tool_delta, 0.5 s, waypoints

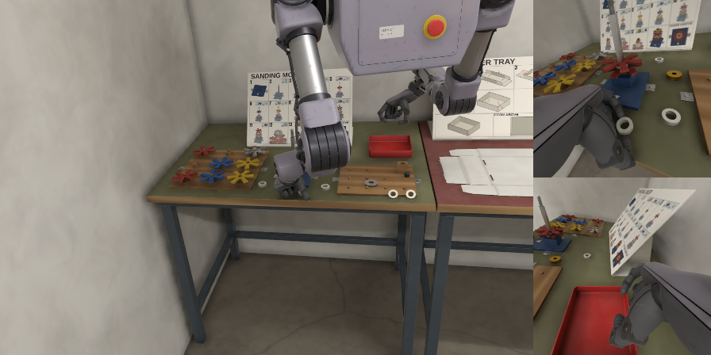R 407 628 1491, -21 92 -35, -80 4 59, 21, tips 15 22 108, 23 71 109, 5 43 74, -11 40 66, -27 37 59. L 42 717 1192, 38 91 15, 46 -4 -89, 20, tips 16 -22 108, 23 -69 109, 5 -43 75, -11 -40 66, -27 -38 60. Base. Camera 1494, -5 47 88, 100 10 0

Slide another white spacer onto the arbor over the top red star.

R499500499500500500501t499499500i500500500m500500500r500500499l500500500 L501499502499500500491t500495501i499509501m500500500r500500500l500500500 B500500500
